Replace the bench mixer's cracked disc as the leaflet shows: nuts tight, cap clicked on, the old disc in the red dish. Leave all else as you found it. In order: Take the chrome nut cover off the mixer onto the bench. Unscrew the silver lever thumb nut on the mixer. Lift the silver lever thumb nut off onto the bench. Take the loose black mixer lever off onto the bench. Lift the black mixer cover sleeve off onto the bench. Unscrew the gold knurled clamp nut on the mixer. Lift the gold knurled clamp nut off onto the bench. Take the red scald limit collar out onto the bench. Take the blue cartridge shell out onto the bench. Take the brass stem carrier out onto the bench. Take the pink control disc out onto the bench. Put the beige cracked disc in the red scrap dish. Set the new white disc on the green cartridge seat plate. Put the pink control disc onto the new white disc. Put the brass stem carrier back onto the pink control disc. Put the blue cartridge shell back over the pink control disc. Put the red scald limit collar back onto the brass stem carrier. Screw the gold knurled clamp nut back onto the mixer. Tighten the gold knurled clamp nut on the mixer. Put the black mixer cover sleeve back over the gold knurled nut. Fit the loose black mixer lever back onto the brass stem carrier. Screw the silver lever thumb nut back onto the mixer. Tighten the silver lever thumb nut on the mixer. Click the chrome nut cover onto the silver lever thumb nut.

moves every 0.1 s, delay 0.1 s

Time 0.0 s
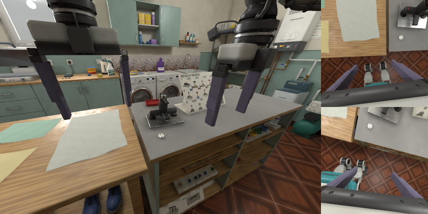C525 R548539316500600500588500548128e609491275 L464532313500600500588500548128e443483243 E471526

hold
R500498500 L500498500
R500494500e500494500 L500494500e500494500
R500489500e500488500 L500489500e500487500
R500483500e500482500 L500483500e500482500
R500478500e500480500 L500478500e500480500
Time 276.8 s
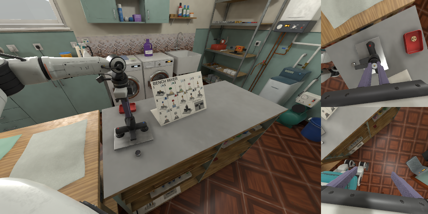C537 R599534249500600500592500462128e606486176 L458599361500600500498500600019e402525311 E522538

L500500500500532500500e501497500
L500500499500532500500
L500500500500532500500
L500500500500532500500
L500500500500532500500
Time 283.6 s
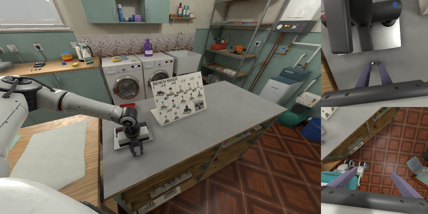C537 R599534249500600500592500462128e606486176 L472637326500600500595500531029e405539315 E522538

L500478500
L500465500
L500456500e493482494
L499451501e493480493
L498449503e492481492
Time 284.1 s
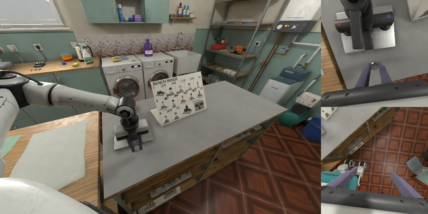C537 R599534249500600500592500462128e606486176 L472620326501600501595499531029e400531311 E522538

L496450509
L493453518
L489460528
L486468536
L483478542
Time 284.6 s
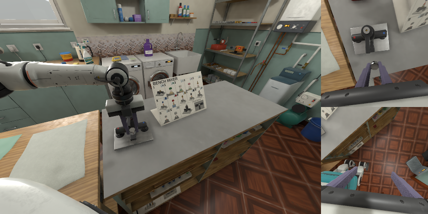C537 R599534249500600500592500462128e605486176 L468595335501600500595499531029e398524308 E522538

L482487545
L482497545e508496505
L484505541e509498506
L488510529
L493513516
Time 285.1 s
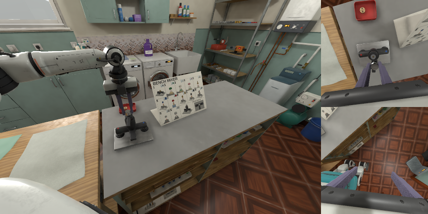C537 R599534248500600500592500462128e606486176 L459591358500600499595500531029e401524311 E522538

L497508508
hold
hold
hold
L500501500
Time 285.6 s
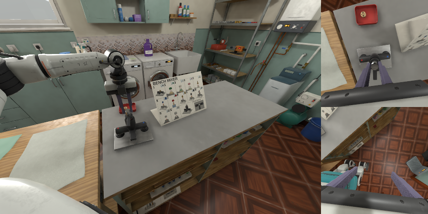C537 R599534249500600500592500462128e605486176 L458594361500600500595500531029e401525311 E522538

L501502499
L501503499
L501504499
L500505500
L500506500
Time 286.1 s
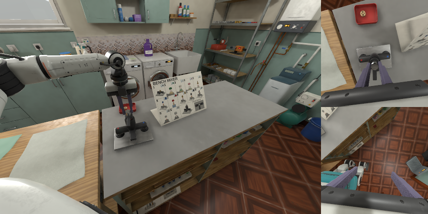C537 R599534249500600500592500462128e606486176 L458596361500600500595500531029e401525311 E522538

L500506500
L500506500
L500506500
L500506500
L500507500
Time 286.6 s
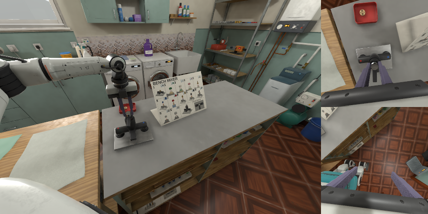C537 R599534249500600500592500462128e605486177 L458598361500600501595500531029e401526312 E522538

L499509500
L500510500
hold
L500501500
hold
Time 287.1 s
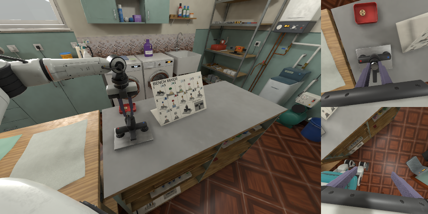C537 R599534249500600500592500462128e606486176 L458598361500600501595500531029e401526312 E522538

hold
L500501500
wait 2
L500499500
L500497500
hold
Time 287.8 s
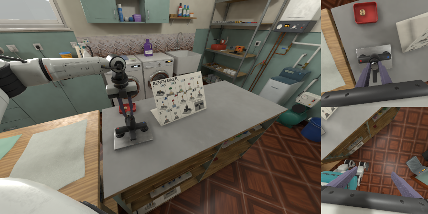C537 R599533248500600500592500462128e606486176 L458598361500600500595500531029e401526311 E522538

hold
hold
L500500500
hold
hold
hold
L500499499500500500516
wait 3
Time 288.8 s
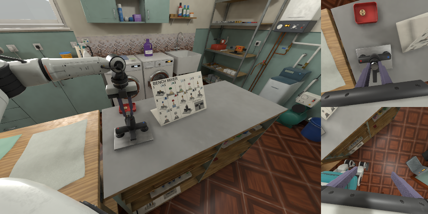C537 R599534248500600500592500462128e605486176 L458598361500600501595500531045e401526311 E522538

L500500500
hold
L500497500
L500488500
L497478499500500500540
L491470495500500500540
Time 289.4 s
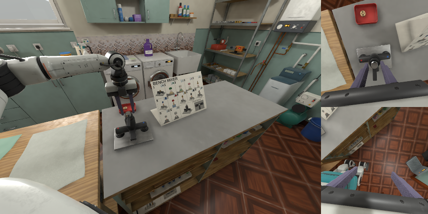C537 R599534248500600500592500462128e605486176 L458593361500600501595500531045e401525311 E522538

L482466490500500500540
L473469486500500500540
L467477483499500500540
L465486483499500500534
L470496485
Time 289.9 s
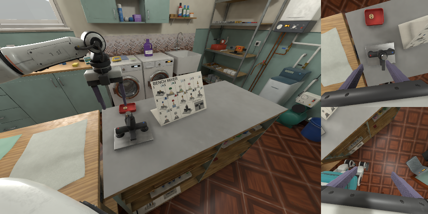C537 R599534249500600500592500462128e606486176 L443578353501600501595499531085e389525301 E522538

L481504490
L491508495
hold
L499502500
hold
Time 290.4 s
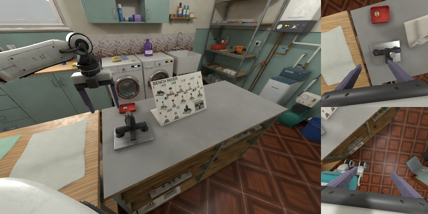C537 R599534249500600500592500462128e605486176 L438580350501600500595499531100e385528297 E522538

hold
hold
hold
hold
hold
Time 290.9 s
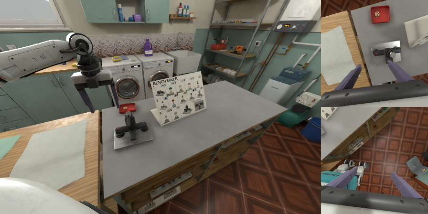C537 R599534249500600500592500462128e606486176 L437580350500600500595499531100e385528298 E522538

hold
hold
hold
hold
hold
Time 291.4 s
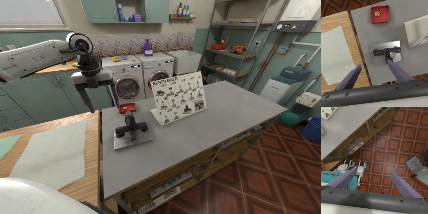C537 R599534249500600500592500462128e605486176 L437580350500600500595499531100e385528298 E522538

done
